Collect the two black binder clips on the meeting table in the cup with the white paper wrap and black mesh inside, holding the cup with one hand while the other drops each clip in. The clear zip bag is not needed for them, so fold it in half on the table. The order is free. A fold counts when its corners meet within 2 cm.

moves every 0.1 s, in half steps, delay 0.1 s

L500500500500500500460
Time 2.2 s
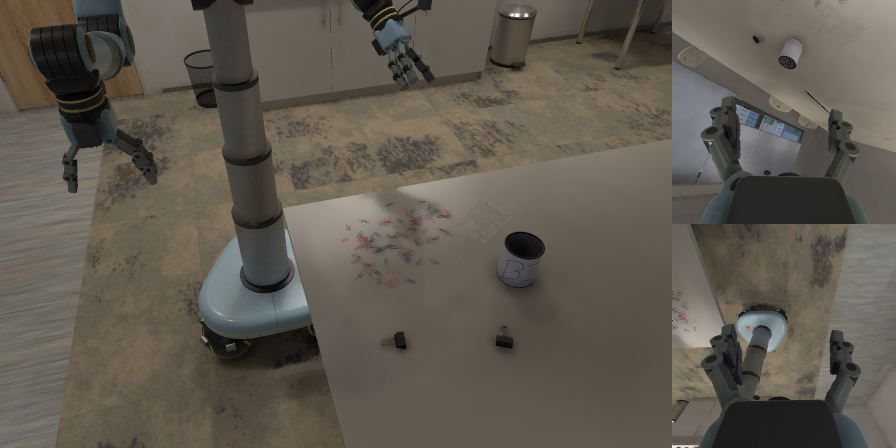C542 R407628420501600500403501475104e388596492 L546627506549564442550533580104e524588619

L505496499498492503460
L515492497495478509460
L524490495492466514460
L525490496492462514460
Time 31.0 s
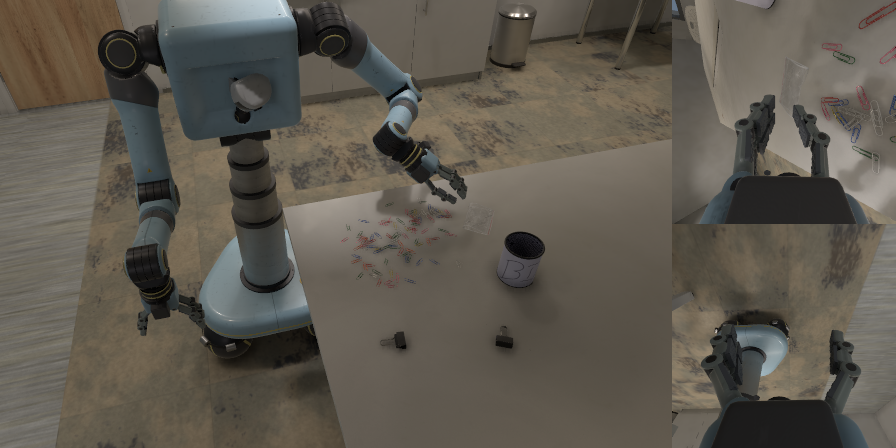C542 R407732423499600508403501475104e388695493 L575702501576559474441580509031e548679593

L511498497479472516500
L511498497480472514500
L511500497480470514500
L511502497480470514500
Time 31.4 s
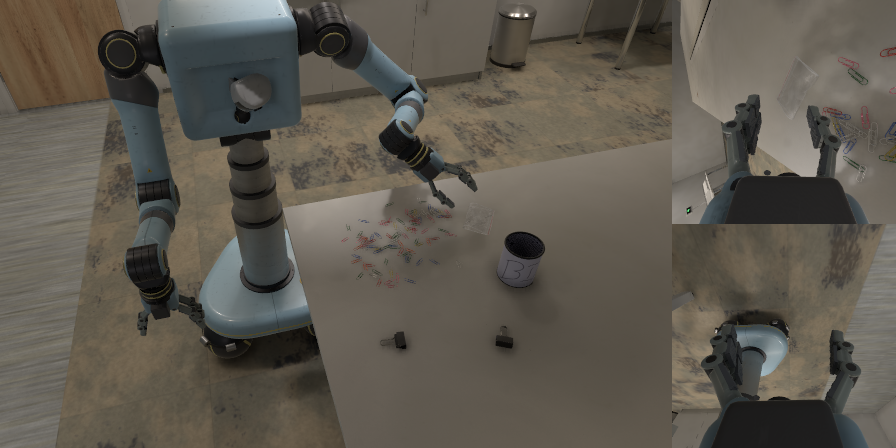C542 R407732423499600508403501475104e388695493 L578702500574564481433573486060e551679588

L511502497479472516500
L510502499480472514500
L508502498480472514500
L509502496480472514500
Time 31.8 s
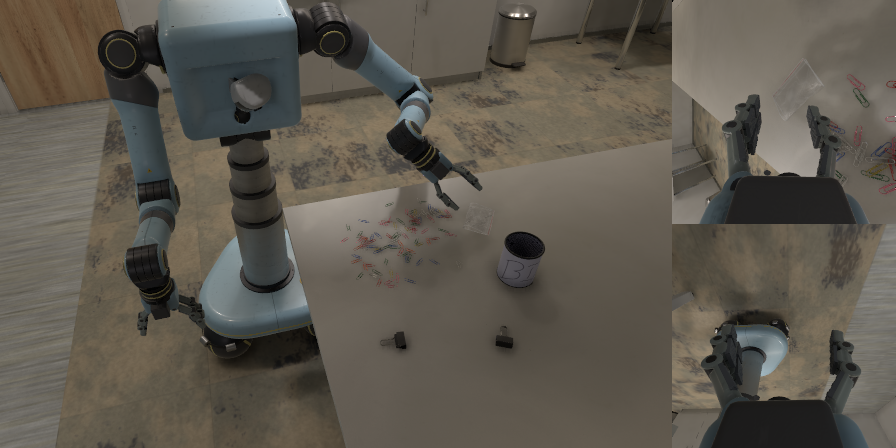C542 R407732423499600508403501475104e388695493 L580702500571569486432562462060e554677584

L509502496479472516500
L509502496478472515500
L508502498479472513500
L508502498480472514500
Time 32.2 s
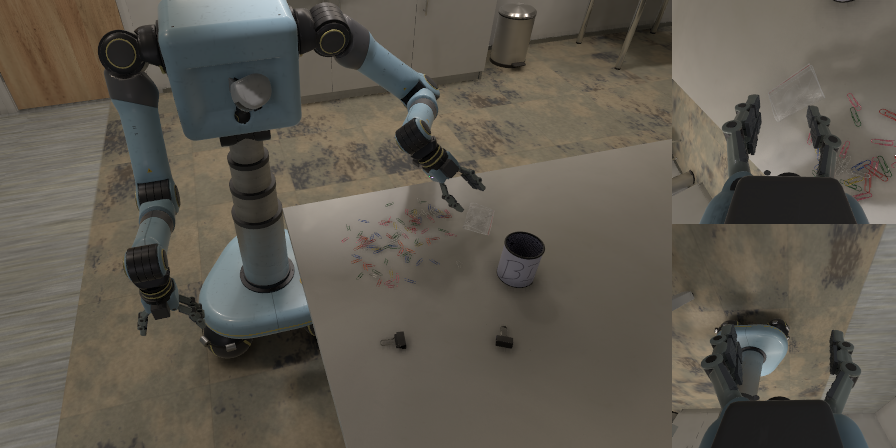C542 R407732423499600508403501475104e388695493 L581703499566574489435550443060e558673582

L509502496479472516500
L509502496479472516500
L509502496480472514500
L509502496480472514500
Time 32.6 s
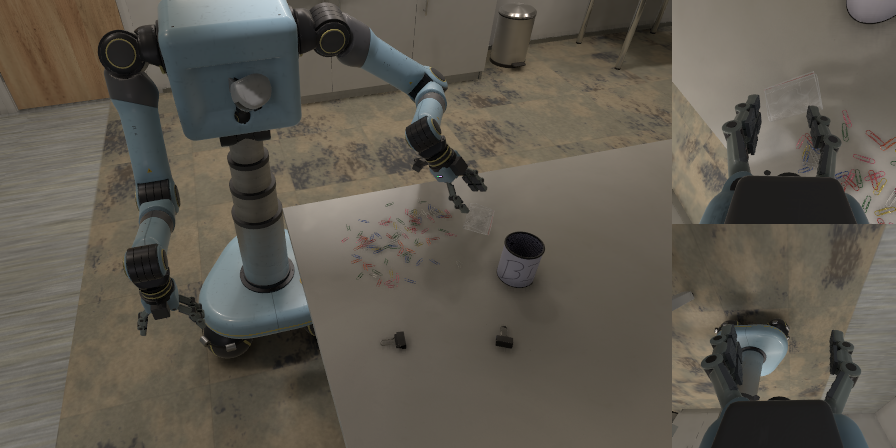C542 R407732423499600508403501475104e388695493 L584704498559580491445532423060e563668581

L509506496480472514500
L509516496480472514500
L506526497483476513500
L505520499488486509500
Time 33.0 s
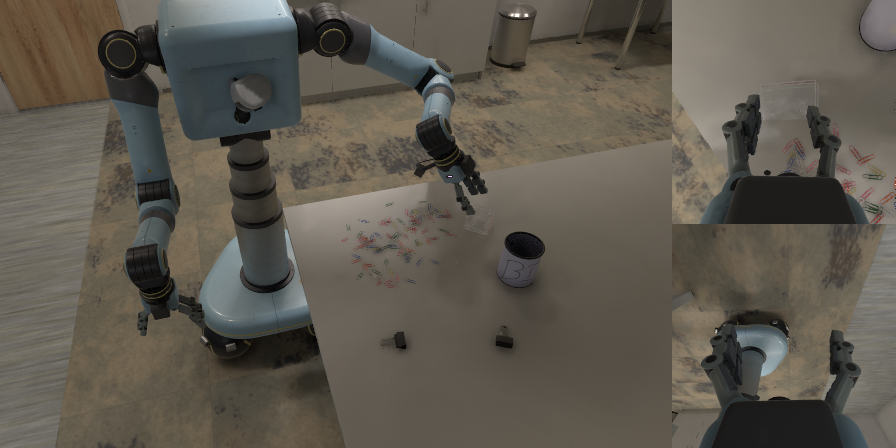C542 R407732423499600508403501475104e388695493 L585705497553585491460516410060e566663581

hold
hold
L498498499500500500500
hold
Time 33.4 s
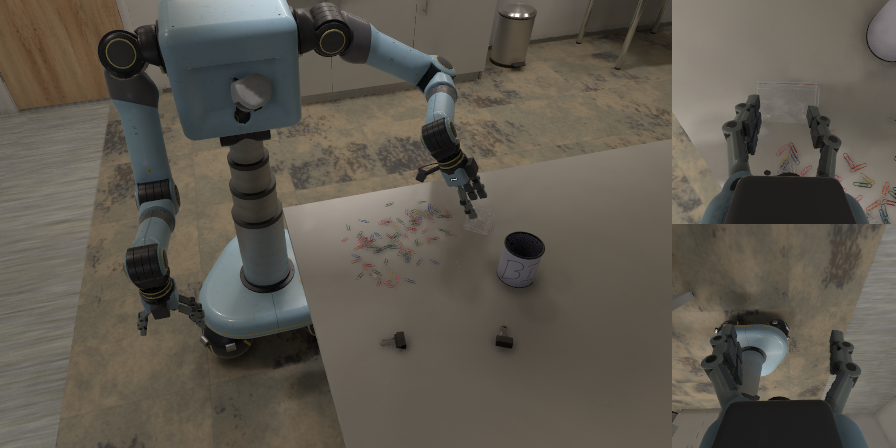C542 R407732423499600508403501475104e388695493 L586708497550586490465509407060e567661582

hold
L499502502
L499506502
L500510500
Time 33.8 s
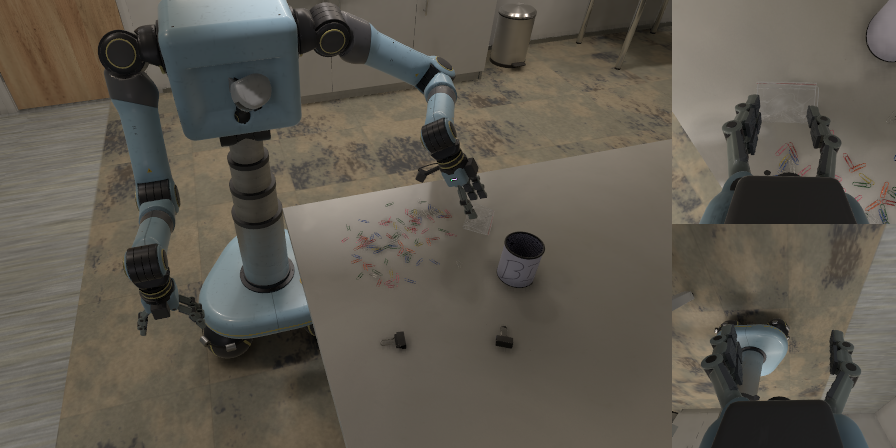C542 R407732423499600508403501475104e388695493 L586708497550586490465509407060e567661582

L500510500
L500510500
L499510502
L499510502
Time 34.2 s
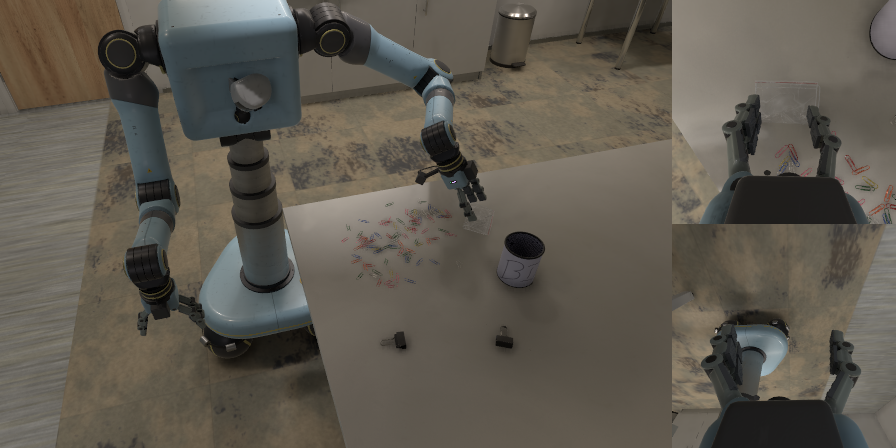C542 R407732423499600508403501475104e388695493 L586710497550586490465509407060e565664582

L500510500
L500510500
L500510500
L499510502
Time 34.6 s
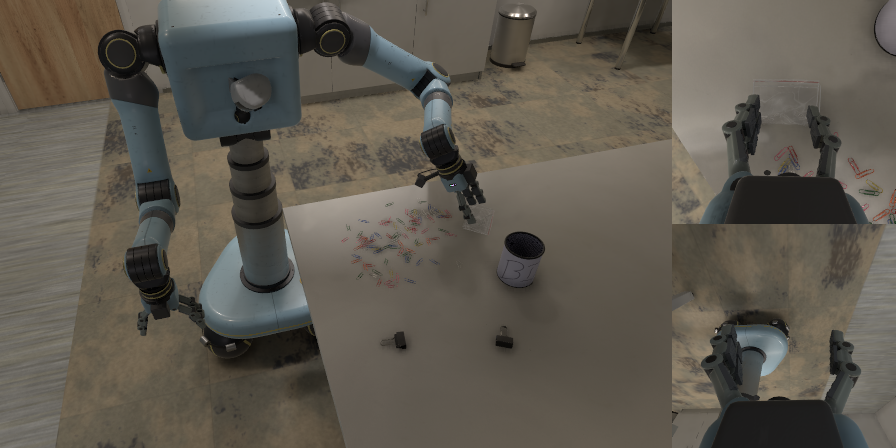C542 R407732423499600508403501475104e388695493 L586712497550586490465509407060e564666582

L499510502
L500510500
L500510500
L500510500
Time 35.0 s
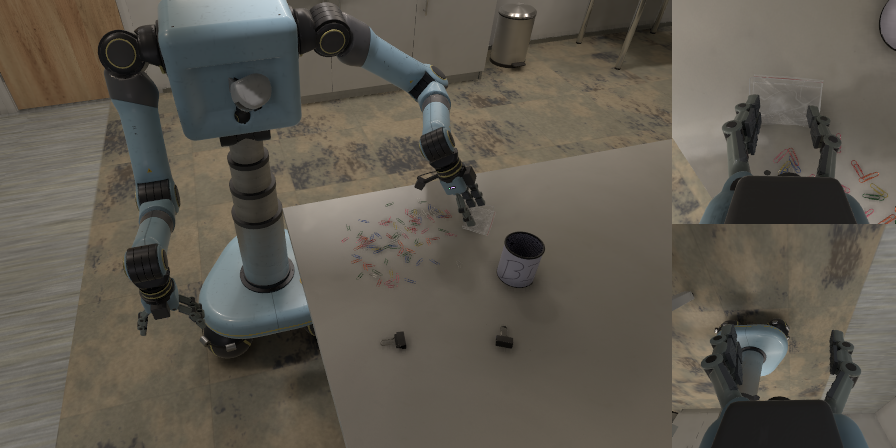C542 R407732423499600508403501475104e388695493 L586715497550586490465509407060e563668582

L499512502
L500500500
hold
L502500501
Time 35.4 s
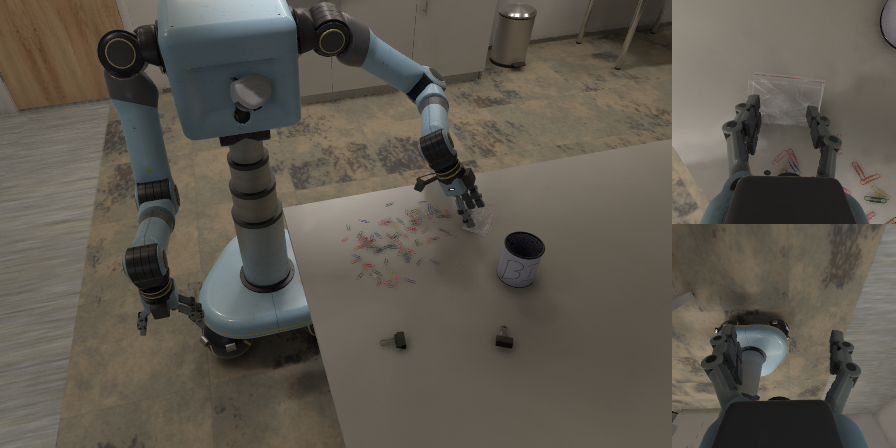C542 R406732423499600508403501475104e388695493 L586715497550586490465509407060e562669582

hold
hold
hold
L494462503
L486424504500500500540
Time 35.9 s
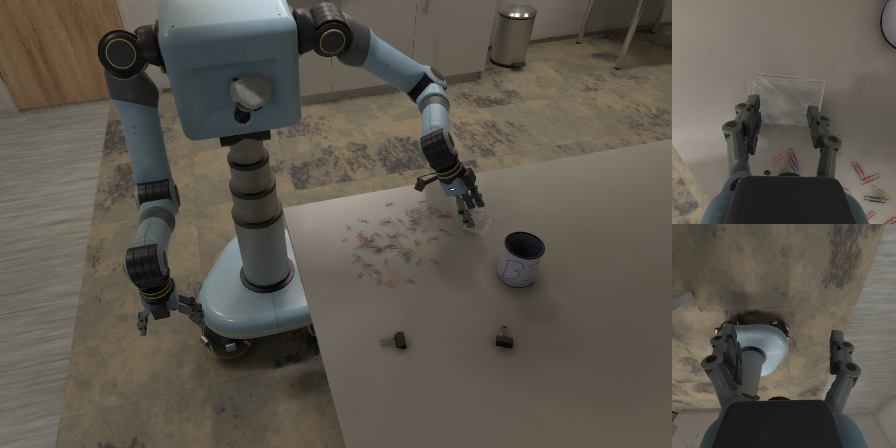C542 R407732423499600508403501475104e388695493 L586715497550586490465509407060e562669582

L476400505501500498540
L469400506503500499540
L469402506502500501533
L474410506
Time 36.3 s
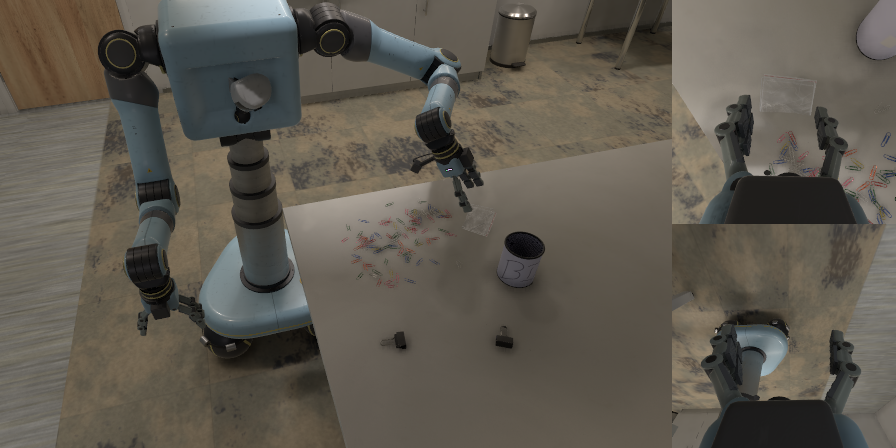C542 R407732423499600508403501475104e388695493 L582699498550586490465510407085e571653581

L484442504
L492476502
hold
hold
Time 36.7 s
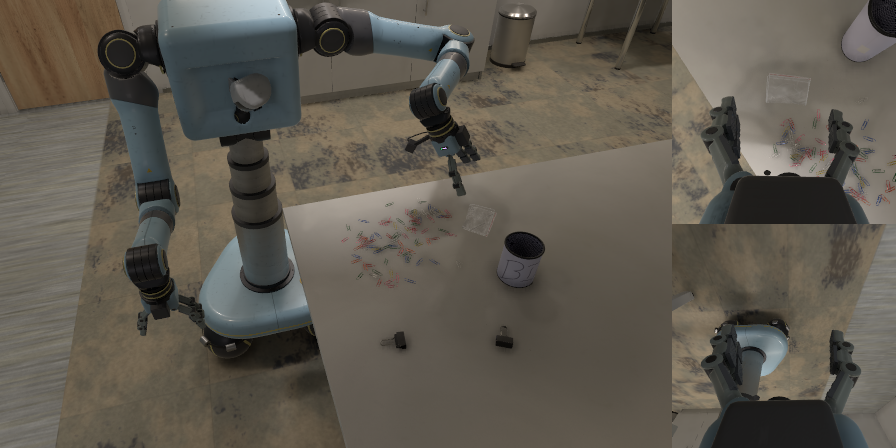C542 R406732423499600508403501475104e388695493 L578687499550586490465510407104e576639579

L500498500
hold
hold
L500498500
hold
L500498500
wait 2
L514486467497516501500
L530472434496530502500
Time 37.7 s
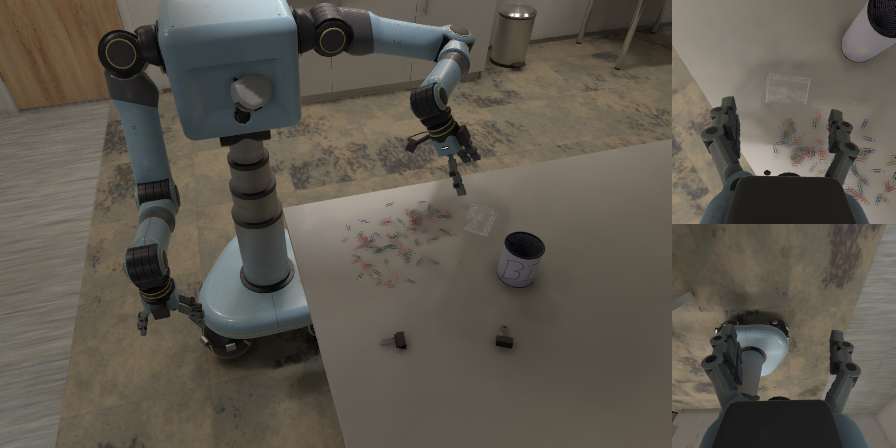C542 R407732423499600508403501475104e388695493 L578686498550586490465510407104e576639579

L539464416496538502500
L539464416496540502500
L539464416496540502500
L539464416495538501500
